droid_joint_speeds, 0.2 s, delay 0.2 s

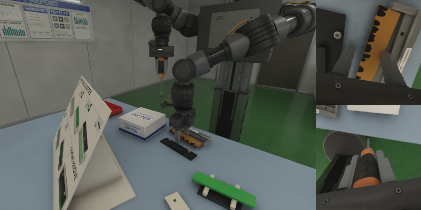R joints 123 33 -124 137 -60 8 -12, 385 -235 257, 0 0 -100, 34 -94 0, 29. L joints 80 -13 -120 54 -62 20 62, 499 -40 23, -21 -7 -98, -97 18 19, 46. Torso joints 801. Base. Camera 1035 232 392, -75 -56 -36, -60 80 0

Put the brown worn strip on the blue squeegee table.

[-0.01, 0.00, 0.00, -0.02, 0.00, 0.00, -0.02, 1.00, -0.04, 0.00, -0.06, -0.02, 0.04, 0.02, -0.16, 0.58, 0.000, 0.000, 0.000, 0.00]
